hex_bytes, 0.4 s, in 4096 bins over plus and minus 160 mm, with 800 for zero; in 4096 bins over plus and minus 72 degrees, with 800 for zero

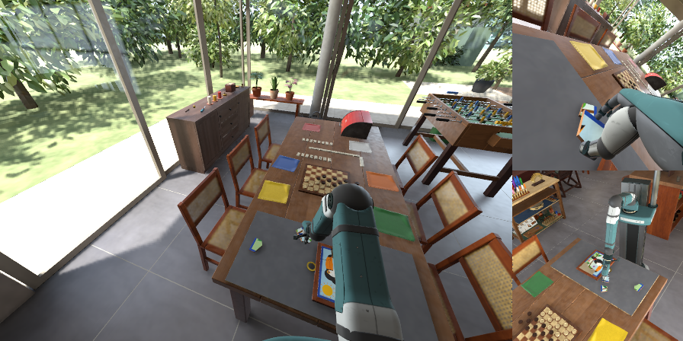R 259 882 578, 3 100 0, 11 0 99, 31, tips 15 14 124, 16 76 126, 6 44 63. Base. Camera 1715, 0 61 79, 100 0 0

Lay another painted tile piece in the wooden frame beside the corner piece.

3EA67D82481F81E926D48800800800800800800800800800800800800
